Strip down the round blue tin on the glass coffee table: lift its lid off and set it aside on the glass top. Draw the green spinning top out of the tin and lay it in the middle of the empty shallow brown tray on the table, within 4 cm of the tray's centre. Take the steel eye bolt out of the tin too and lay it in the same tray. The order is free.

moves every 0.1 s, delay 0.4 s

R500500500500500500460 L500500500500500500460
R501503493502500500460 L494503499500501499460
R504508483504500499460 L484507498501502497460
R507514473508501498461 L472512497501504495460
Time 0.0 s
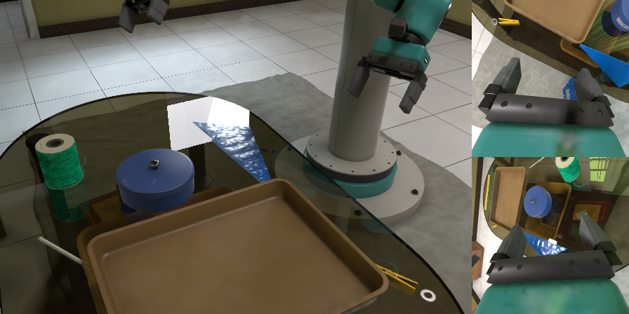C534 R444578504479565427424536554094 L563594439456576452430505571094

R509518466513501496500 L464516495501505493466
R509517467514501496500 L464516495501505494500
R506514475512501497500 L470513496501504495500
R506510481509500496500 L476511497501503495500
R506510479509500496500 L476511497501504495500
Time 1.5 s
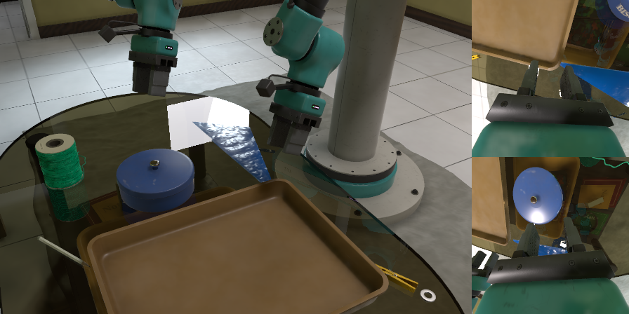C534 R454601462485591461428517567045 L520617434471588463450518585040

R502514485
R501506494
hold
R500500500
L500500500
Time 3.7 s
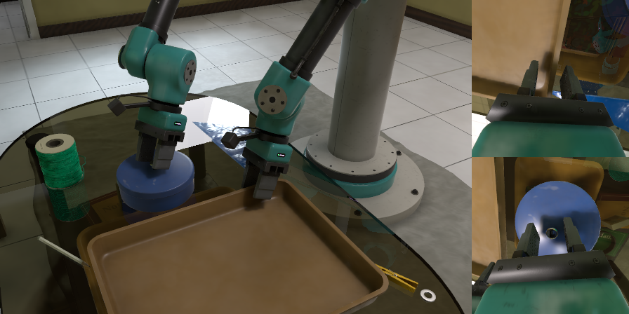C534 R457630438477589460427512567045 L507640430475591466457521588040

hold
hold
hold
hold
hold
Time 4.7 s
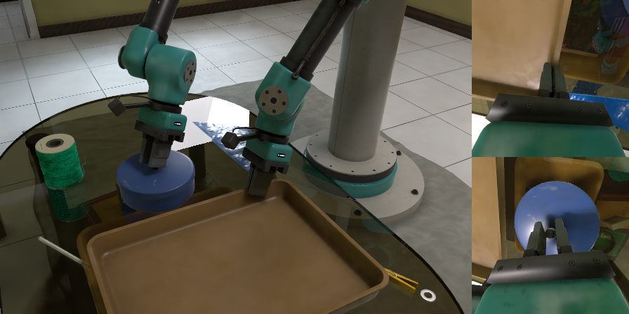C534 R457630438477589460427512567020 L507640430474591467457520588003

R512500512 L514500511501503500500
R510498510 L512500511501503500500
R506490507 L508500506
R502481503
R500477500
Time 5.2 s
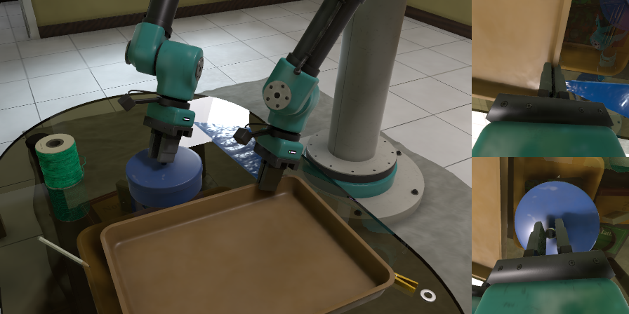C534 R461629443477588459427512567020 L513640434472591470460517590003

R500478499
R500487500
R500495500
hold
hold
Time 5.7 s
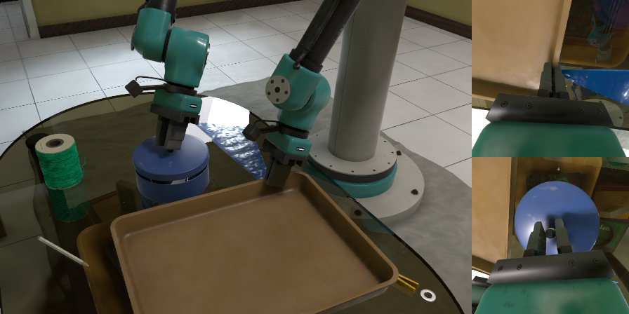C534 R464623446477588460427512567020 L516640437471592472462516591003

R495501512499502500500 L500500500499500500529
R490502525499503500500
R485502537500504500500
R483502544501505499500 L500498500
R480502547501505499500 L501490501
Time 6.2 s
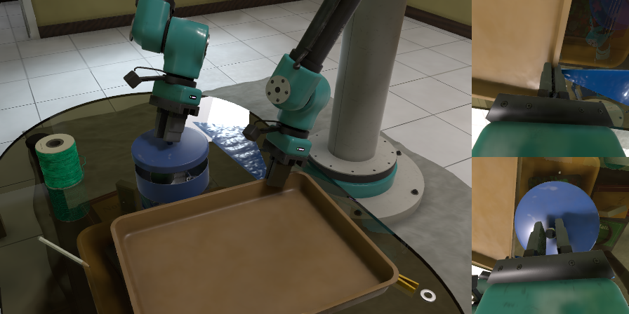C534 R464619446477589460427512567020 L517640437471592472462516591003

R481502548501505500500 L501480502500500500530
R481503549501506500500 L495472502
R482504547501506500500 L486469502500501501500
R483514544501506500500 L477472502501501502500
R486524536501507500500 L471478501501501503500
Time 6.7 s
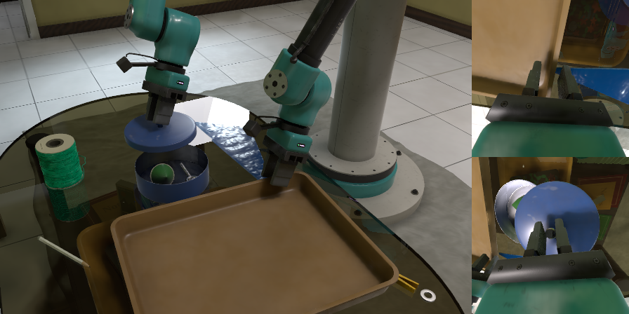C534 R455621468474588461433513573020 L517637437471591471462516591036

R491530523500506501500 L466483500
R497530510500504501500 L464488500500501502500
R500524502 L470491499
R500517500500501500500 L477493499501501502500
R500511500500501500500 L487497499
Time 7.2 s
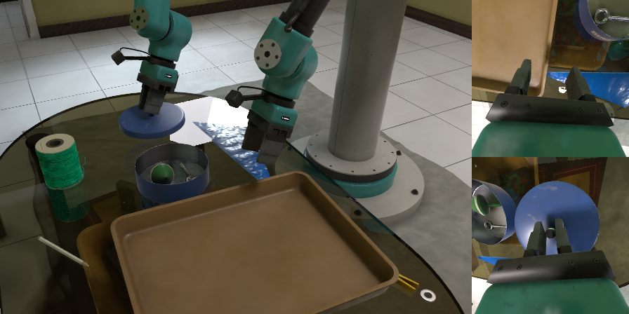C534 R446628491470589465442513580020 L506623438468591472463515592062

R500507500 L495500500500500501500
hold
R500501500
hold
hold
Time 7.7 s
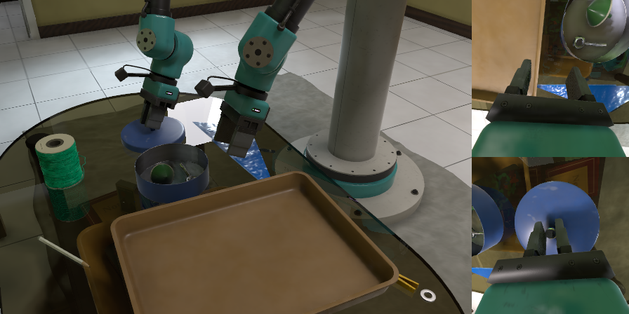C534 R446638492468588466445512582020 L493619438466590473463513592062

R500501500500500500524 L489501502501499502493
L476503505501497505500
L464505507502496507500
L456505508503495508500
L454505509503494509500
R500498500 L455505509502495509500
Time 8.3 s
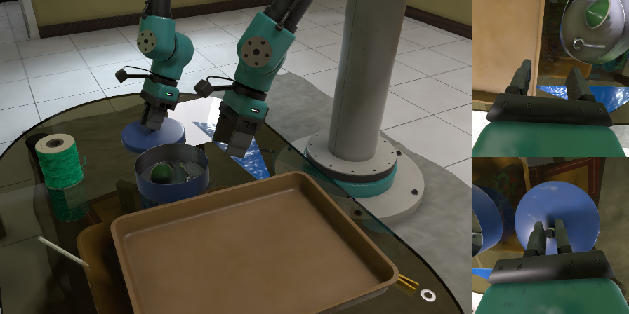C534 R446639492468588465444512582023 L491619439464590474463512592059

R500489500 L464504507502496508500
R500479501 L474502505501497506500
R502470505501500499500 L485501502
R505464511503500498500
R510465520503500498500
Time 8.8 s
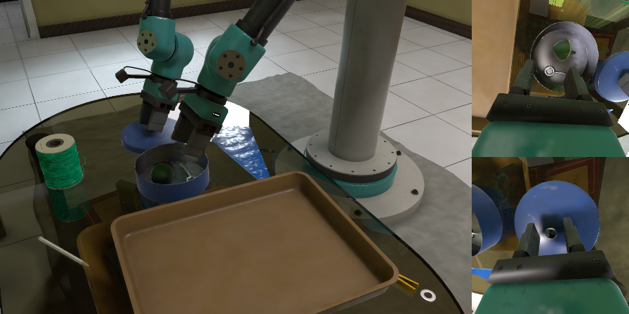C534 R446639492468588466444512582044 L471621443455586474454503589055

R514470528503500498500
R516475532503500498500
R516479532502500498500
R513484527502500498500
R509489520
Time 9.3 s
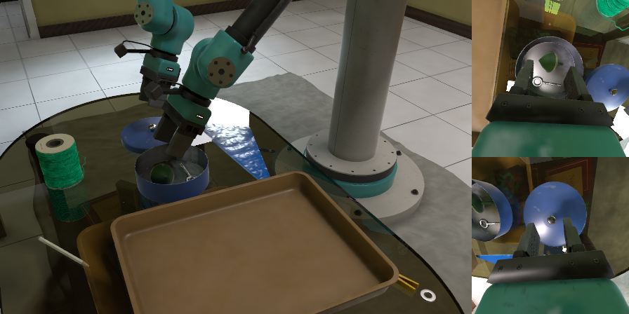C534 R448623497470590468445511583044 L462623445451583474451499587055

R505495510
hold
R501500501
L499500500
hold
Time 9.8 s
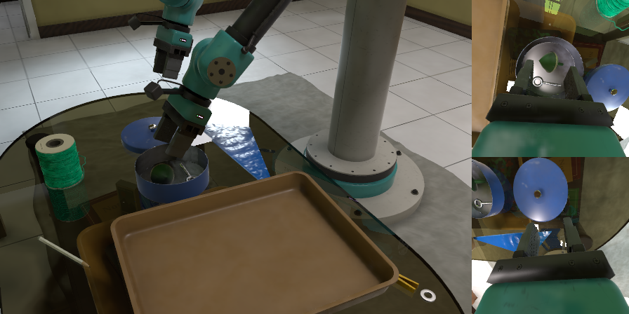C534 R455612512473592471445510583044 L462622445451583474451499587055

hold
L499512499500501500500
L497525497500502500500
L495530497501502500500
L492526496500502501500
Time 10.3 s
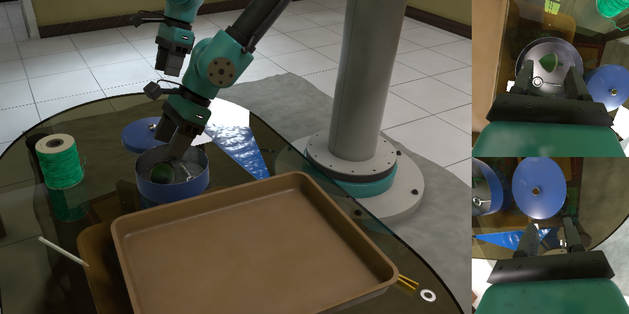C534 R456611513473592471445510583044 L462622445451583474451499587055

L492520495
L493514496
L495509498
L497506499
L498503499
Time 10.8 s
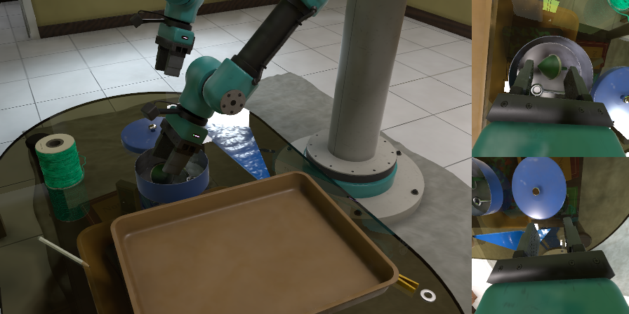C534 R456611513473592471445510583044 L459633444450583475453498588055

hold
hold
L500500500500500500460
L500500500500500500460
L500500500500500500460
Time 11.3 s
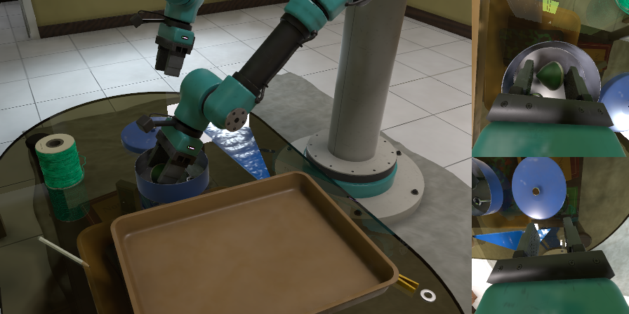C534 R456611513473592471445510583044 L457638443450583475454498589055

L500500500500500500490
L501499501500500500490
L502492501500500500490
L504482502500500500490
L507474503
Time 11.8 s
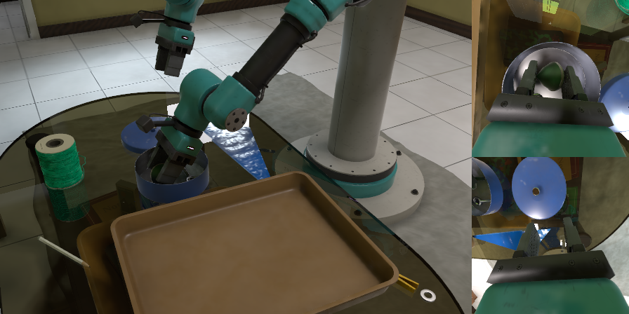C534 R456611513473592471445510583044 L457638443450583475454498589043

L508471505
L507473504
L506479503
L504489502
hold
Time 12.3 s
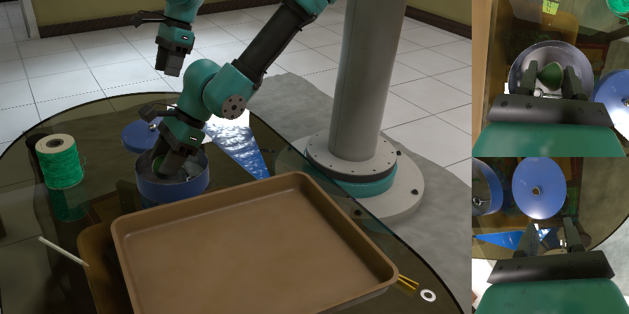C534 R456611513473592471445510583044 L459631443449582475454498589043

hold
hold
L509500489500498500500
L519500478500496500500
L528500468500494500500
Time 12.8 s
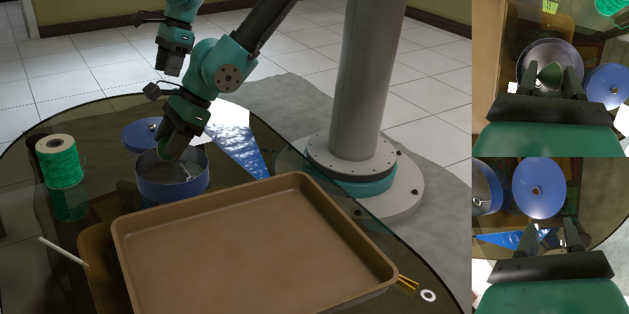C534 R456611513473592471445510583044 L461623445450583475454498589043

L534502462500493500500
L536502459500492500500
L537501458500491499500
L537501459500492499500
L536501459500492500500
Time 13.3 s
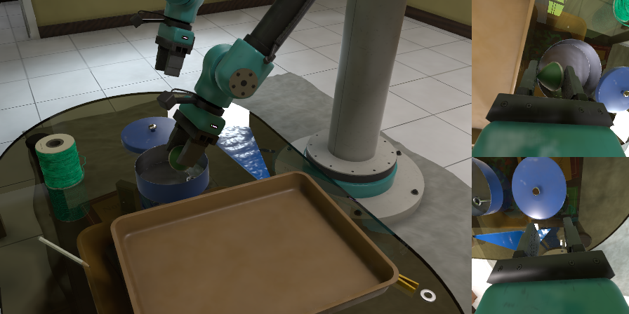C534 R456611513473592471445510583044 L471623434451583472448498585043

L536502458500492500500
L536503458500492500500
L534506458500492500500
L529512460500491500500
L517521466499491500500
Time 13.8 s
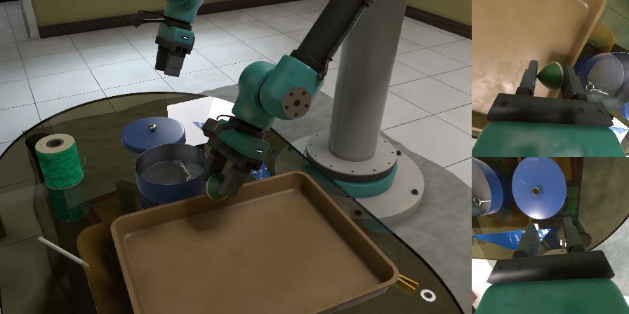C534 R456611513473592471445510583044 L490624411457583465435498576043

L506527476499493500500
L500524487499496500500
L498516494499498500500
L498512498
L499508500
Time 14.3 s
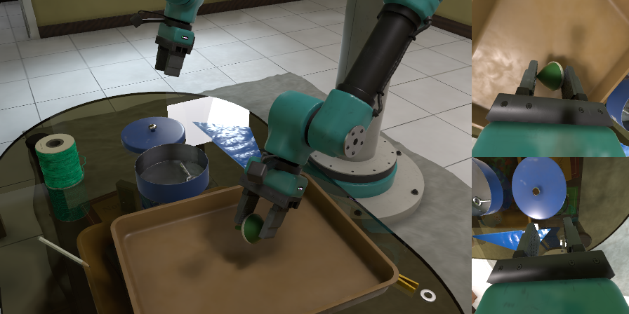C534 R456611513473592471445510583044 L504629391462583459425498566043

L499504500
hold
hold
L500501501500500500510
hold
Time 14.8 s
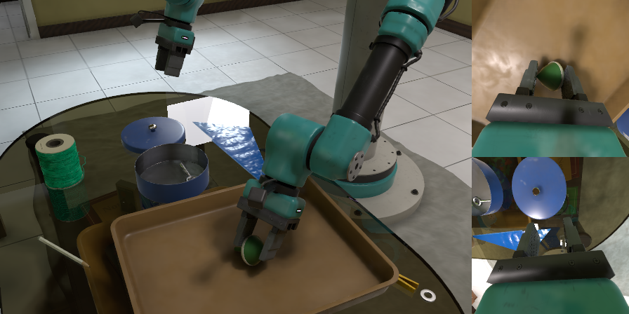C534 R456611513473592471445510583044 L504638387464583457422499563043

hold
hold
L501498501
L504489505
L508479509500499500500
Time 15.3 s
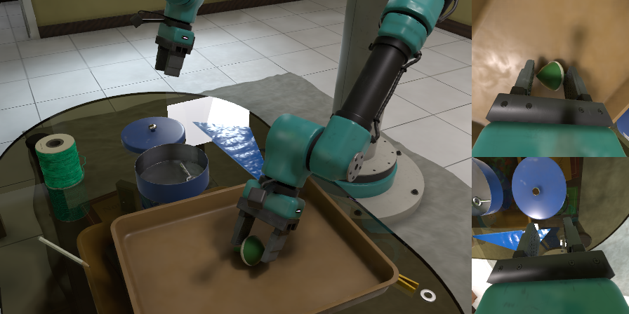C534 R456611513473592471445510583044 L504638387464583457422498563053

L506471509501496500500
L503468507501492500500
L499469507500489500500
L492480517500488499500
L484492527501487499500
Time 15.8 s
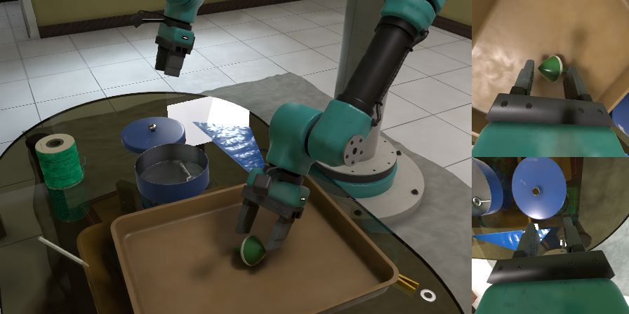C534 R456611513473592471445510583044 L506632390464583456421498562053

L479498534500485500500
L476501541500484500500
L473503545501483499465
L474503544502483500500
L477503540505484502500
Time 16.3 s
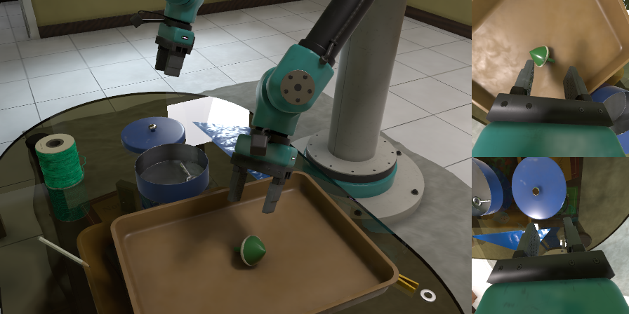C534 R456611513473592471445510583044 L502621399474583450410498544053

L480503534510486503500
L483503530512487504500
L484504529513487505500
L483503528513487506500
L483503528513487506500
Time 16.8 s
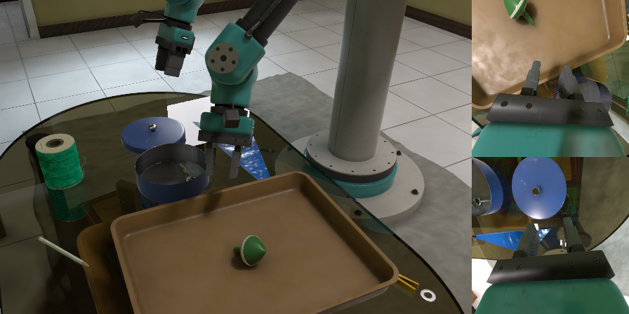C534 R456611513473592471445510583044 L489623422488586450401494514030

L484503529513487506500
L484504529513487506500
L483504528513487506500
L483505528513487505500
L485505524512489505500
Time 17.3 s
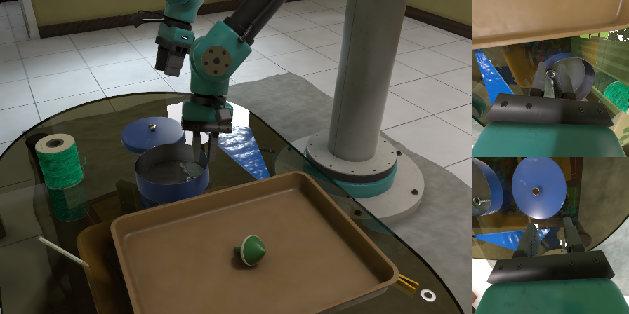C534 R456611513473592471445510583044 L480624438490595469402485486018

L488506520509491504500
L492503512506494503500
L497501506
L500501501
hold
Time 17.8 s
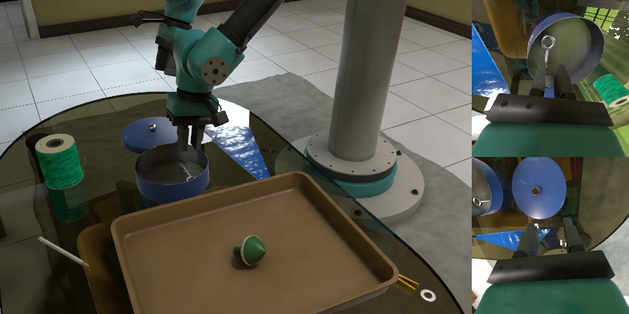C534 R456611513473592471445510583044 L472627452487598487409483462018

hold
hold
L499513499500501500500
L498525497500502500500
L499531498
L499529498
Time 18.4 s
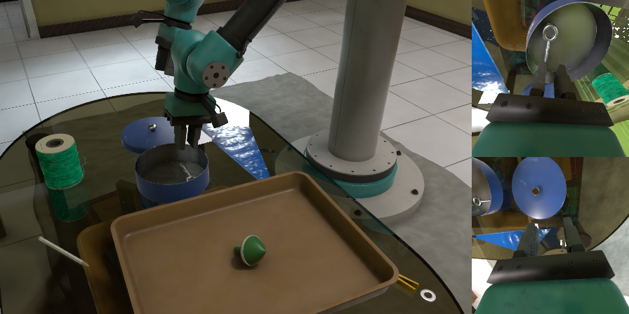C534 R456611513473592471445510583044 L470628456485598492412483456018

L500525500
L499516500
L499511500
L500507500
hold
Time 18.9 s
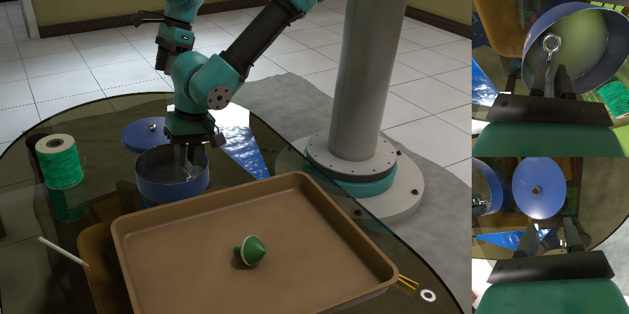C534 R456611513473592471445510583044 L470640455485599493411483458018

L500502500
hold
L500502500500500500482
hold
hold
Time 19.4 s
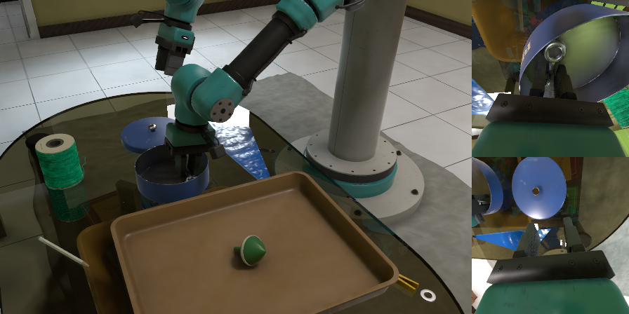C534 R456611513473592471445510583044 L470645455485599493411483458018

hold
L500496500
L500487500
L500476499
L500468500
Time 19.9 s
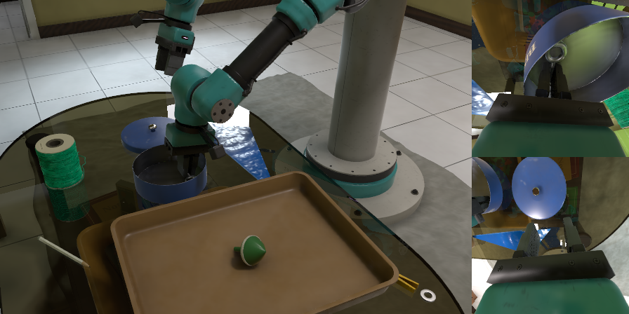C534 R456611513473592471445510583044 L469645455485599493411483458006

L500468500
L500473500
L501483500
L500491500
hold
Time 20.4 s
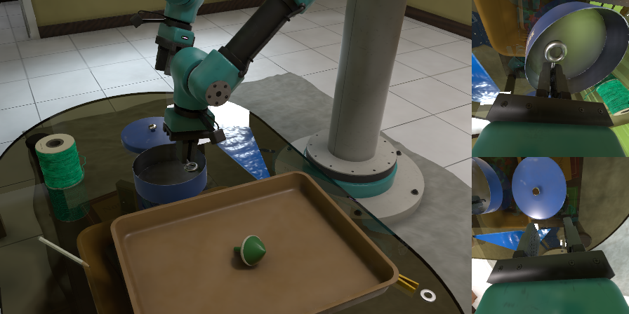C534 R456611513473592471445510583044 L469634455484598492411482458006

L500500500
hold
L505500495500499501500
L514500487499496502500
L524500477498492503500
L532500469498489503500
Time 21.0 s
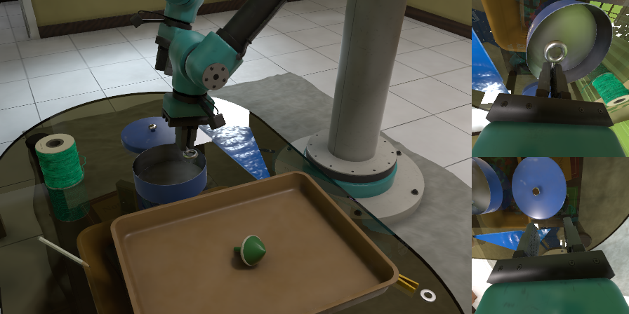C534 R456611513473592471445510583044 L470628455485599493411483458006

L537499465498487503500
L538499465497487503500
L539500464497487503500
L539500463497488503500
L539501464498492502500
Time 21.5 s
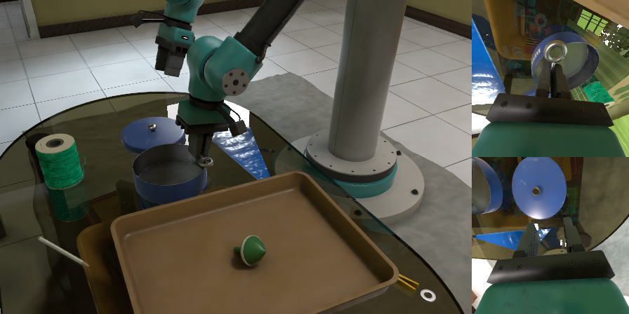C534 R456611513473592471445510583044 L479628445482598488417478449006

L539502465
L537507466500499500500
L535512468
L528520476
L515527486
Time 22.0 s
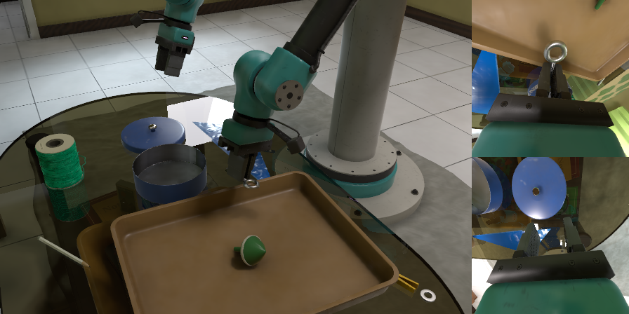C534 R456611513473592471445510583044 L500628425479596480431471433006

L506527494
L502520498
L500513500
L499509501
L500505500
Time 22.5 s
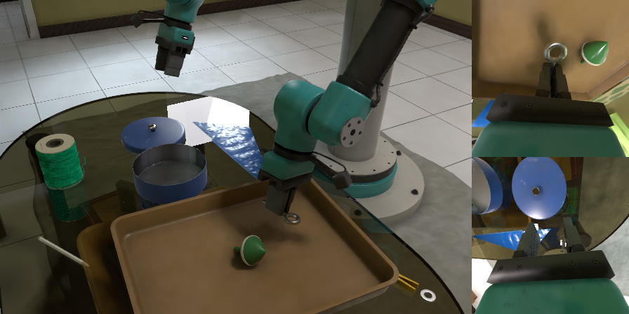C534 R456611513473592471445510583044 L516637410479596480432471433006

L500502500
hold
hold
hold
L500500500500500500510
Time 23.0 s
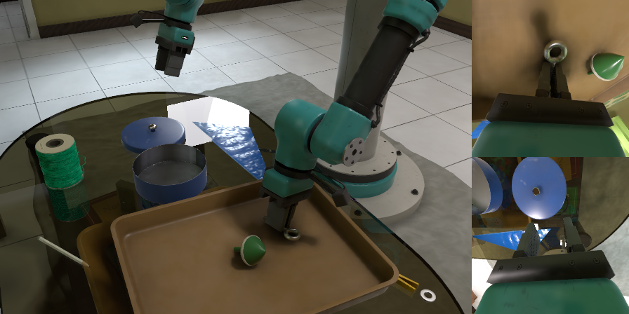C534 R456611513473592471445510583044 L516644409479596479432471433006

hold
hold
hold
L500494500
L500484500
L501473502499500501540
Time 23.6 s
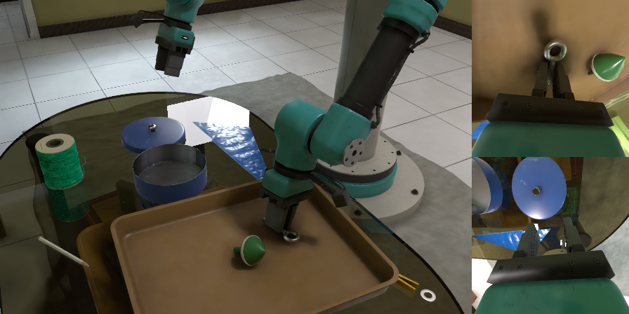C534 R456611513473592471445510583044 L516644409479596479432471433016

L504464504497500502540
L509460510496500502540
L514461517496500502539
L517466521496500502500
L518470522496499502500
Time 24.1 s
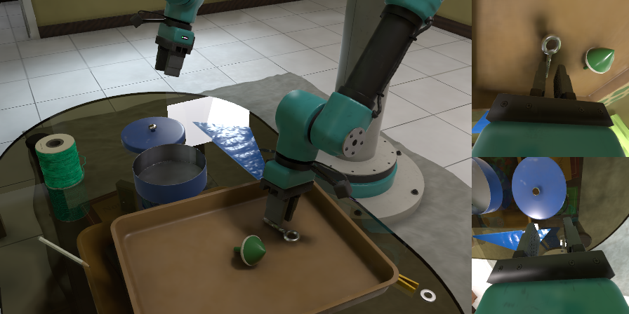C534 R456611513473592471445510583044 L516637410479595479432470433021

L517475520497499502500
L514480517498500501500
L511486514498500500500
L505492508
hold
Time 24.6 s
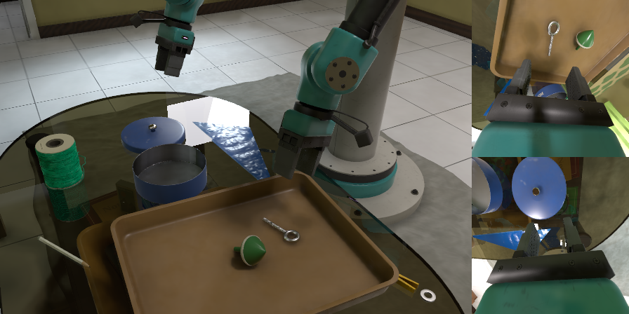C534 R456611513473592471445510583044 L524618418474592471434461436066

hold
hold
hold
hold
hold
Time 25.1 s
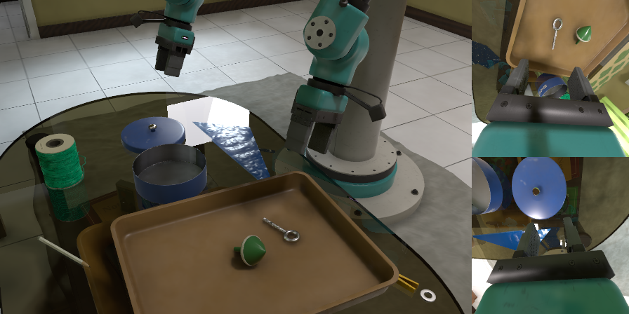C534 R456611513473592471445510583044 L529611424473591468435458437069

hold
hold
hold
hold
hold
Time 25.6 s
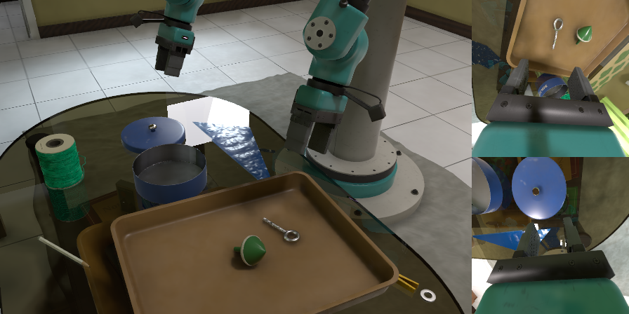C534 R456611513473592471445510583044 L529611424473591468435458437069

hold
hold
hold
hold
hold
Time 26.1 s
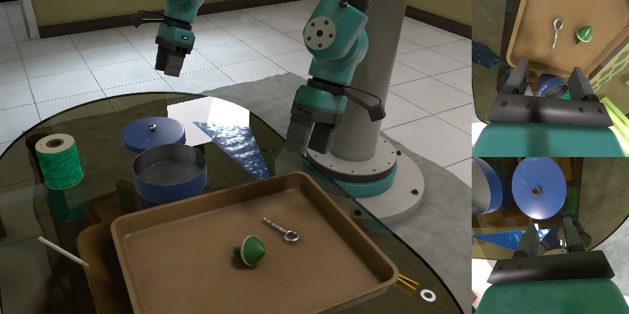C534 R456611513473592471445510583044 L529611424473591468435458437069

done
